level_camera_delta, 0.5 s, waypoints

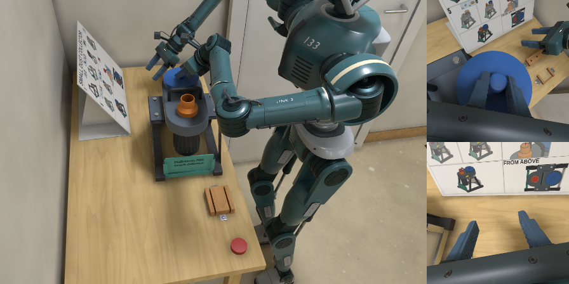R -186 957 1308, -62 72 -32, -46 0 89, 63. L -56 795 1093, -54 76 36, 54 -1 84, 26. Base. Camera 1084, 5 72 70, 100 -6 0

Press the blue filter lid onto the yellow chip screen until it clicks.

R500500500 L498503500499500500475 B500500500
